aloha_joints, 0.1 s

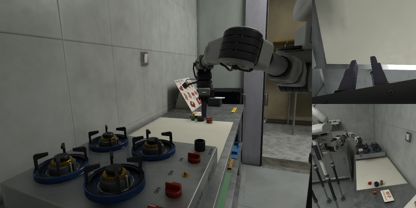R joints -66 105 84 135 76 84 -82, 576 -16 158, 1 1 -100, 24 -97 -1, 28. Torso joints 684. Base. Camera 372 864 372, 44 -88 -18, -90 -44 -5
[-1.161, 1.837, 1.464, 2.356, 1.318, 1.462, -1.436, 0.25, 0.684, 0.000, 0.000, 0.000]

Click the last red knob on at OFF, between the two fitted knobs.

[-0.983, 1.850, 1.517, 2.318, 1.338, 1.418, -1.604, 0.25, 0.684, 0.000, 0.000, 0.000]
